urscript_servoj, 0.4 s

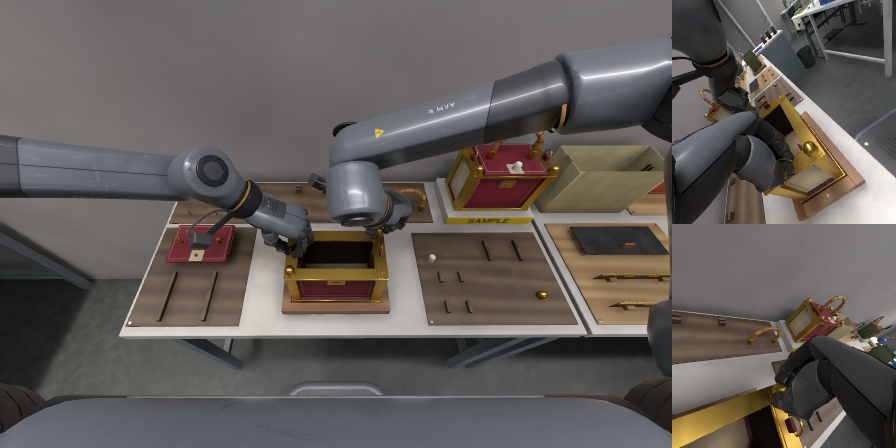R joints 97 48 -99 116 -111 92 -43, 441 -90 933, 0 0 -100, 67 -75 0, 11, tips 17 30 123, 25 58 124, 6 58 124, -14 43 56. L joints 90 79 -114 120 -49 30 112, 393 88 927, 1 0 -100, 0 100 0, 0, tips 17 -38 122, 24 -53 124, 6 -54 124, -14 -43 56. Torso joints 661. Base. Head 0 55. Camera 120 1 1405, 57 0 -82, 0 -100 0
servoj([1.6986, 0.8410, -1.7283, 2.0191, -1.9404, 1.5983, -0.7485]) # right
rq_move(225) # right
set_thumb([0.017, 0.030, 0.123]) # right
set_index([0.025, 0.058, 0.124]) # right
set_middle([0.006, 0.058, 0.124]) # right
set_ring([-0.014, 0.043, 0.056]) # right
servoj([1.5722, 1.3725, -1.9900, 2.0912, -0.8566, 0.5153, 1.9618]) # left
rq_move(255) # left
set_thumb([0.017, -0.038, 0.122]) # left
set_index([0.024, -0.053, 0.124]) # left
set_middle([0.006, -0.054, 0.124]) # left
set_ring([-0.014, -0.043, 0.056]) # left
set_torso([0.661])
set_base([0.000, 0.000, 0.0000])
set_head([-0.0009, 0.9604])

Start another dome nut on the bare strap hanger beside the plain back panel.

servoj([1.6638, 0.6872, -1.7535, 1.6587, -1.5093, 1.7732, -0.1697]) # right
rq_move(255) # right
set_thumb([0.018, 0.042, 0.120]) # right
set_index([0.025, 0.054, 0.123]) # right
set_middle([0.006, 0.055, 0.123]) # right
set_ring([-0.013, 0.042, 0.056]) # right
servoj([1.5654, 1.3606, -1.9944, 2.0826, -0.8595, 0.5062, 1.9638]) # left
set_thumb([0.025, -0.077, 0.099]) # left
set_index([0.022, -0.033, 0.114]) # left
set_middle([0.006, -0.035, 0.113]) # left
set_ring([-0.013, -0.043, 0.056]) # left
set_base([0.000, 0.000, -0.0003])
set_head([0.0012, 0.9598])
